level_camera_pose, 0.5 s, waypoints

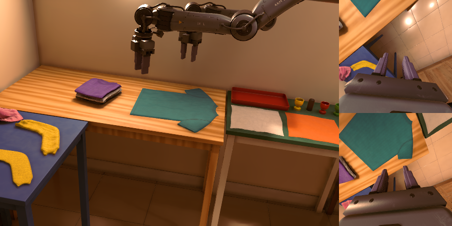R 125 501 1482, 0 100 0, 85 0 -52, 42. L -75 485 1255, -2 100 -2, 58 0 -82, 40. Base. Camera 1628, 4 47 88, 100 -7 0
R531625621500600500585500448042 L481621564498600498558500418040 B500500500

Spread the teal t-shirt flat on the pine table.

B529508360
